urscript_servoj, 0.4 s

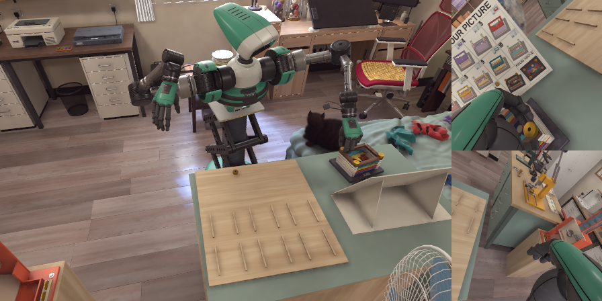R joints 129 102 -69 128 -100 115 -126, 327 -449 309, 0 0 -100, 76 -65 0, 96, tips 15 -12 123, 21 106 124, 4 106 125, -13 107 122, -28 104 102. L joints 138 60 -132 107 87 -43 30, 571 242 104, 0 0 -100, -95 31 0, 29, tips 15 -25 124, 23 -69 125, 7 -69 126, -10 -40 65, -21 -39 59. Torso joints 191. Base. Camera 1212 -638 925, -68 32 -66, 42 91 0
servoj([2.2575, 1.7775, -1.2007, 2.2262, -1.7401, 2.0024, -2.1971]) # right
rq_move(0) # right
set_thumb([0.015, -0.012, 0.123]) # right
set_index([0.021, 0.106, 0.124]) # right
set_middle([0.004, 0.106, 0.125]) # right
set_ring([-0.013, 0.107, 0.122]) # right
set_little([-0.028, 0.104, 0.102]) # right
servoj([2.4111, 1.0541, -2.3098, 1.8645, 1.5145, -0.7521, 0.5163]) # left
rq_move(178) # left
set_thumb([0.015, -0.025, 0.124]) # left
set_index([0.023, -0.069, 0.125]) # left
set_middle([0.007, -0.069, 0.126]) # left
set_ring([-0.010, -0.040, 0.065]) # left
set_little([-0.021, -0.039, 0.059]) # left
set_torso([0.191])
set_base([0.000, 0.000, 0.0000])

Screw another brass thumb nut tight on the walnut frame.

servoj([2.2544, 1.7810, -1.2044, 2.2276, -1.7422, 1.9973, -2.1976]) # right
servoj([2.2572, 0.9019, -2.1231, 1.8998, 1.1470, -1.2751, 1.5611]) # left
set_ring([-0.010, -0.040, 0.066]) # left
set_little([-0.021, -0.039, 0.060]) # left
set_torso([0.192])
